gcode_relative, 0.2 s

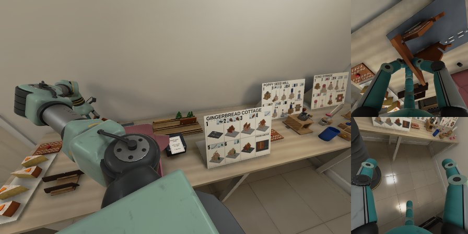R 233 -398 1253, 59 48 -65, 63 -78 0, 142, tips 0 -82 147, 71 41 147, -71 41 147. L -147 795 943, 4 0 -100, 98 -18 4, 2, tips 0 14 146, 4 -4 145, -6 -4 144. Base. Head 62 40. Camera 59 76 1447, 36 68 -64, 88 -47 0

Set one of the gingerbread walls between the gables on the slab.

T2 G91 G1 X0.2 Y-0.4 Z-11.7 A0.0 B0.0 C0.0 S15.0
